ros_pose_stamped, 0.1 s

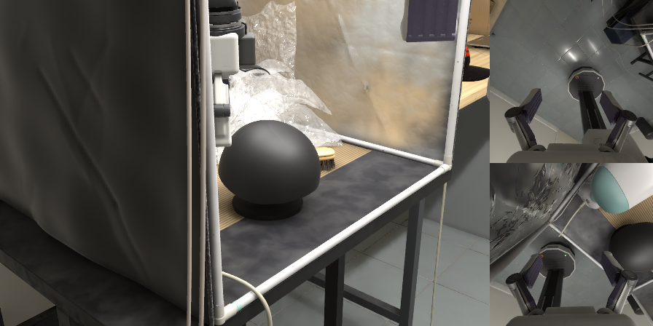R 680 -248 999, 0 0 -100, 0 -100 0, 96. L 564 248 1203, 0 0 -100, 0 -100 0, 96. Camera 663 492 1266, -2 -92 -39, -100 3 -3
right_pose: {position: {x: 0.6799, y: -0.2483, z: 0.9988}, orientation: {x: 1.000, y: 0.000, z: -0.001, w: 0.000}}
right_gripper: {position: 0.0960}
left_pose: {position: {x: 0.5636, y: 0.2482, z: 1.2034}, orientation: {x: 1.000, y: 0.000, z: -0.001, w: 0.000}}
left_gripper: {position: 0.0960}

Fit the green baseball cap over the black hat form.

right_pose: {position: {x: 0.6799, y: -0.2479, z: 0.9989}, orientation: {x: 1.000, y: 0.000, z: -0.001, w: 0.000}}
left_pose: {position: {x: 0.5637, y: 0.2487, z: 1.2037}, orientation: {x: 1.000, y: 0.000, z: -0.001, w: 0.000}}
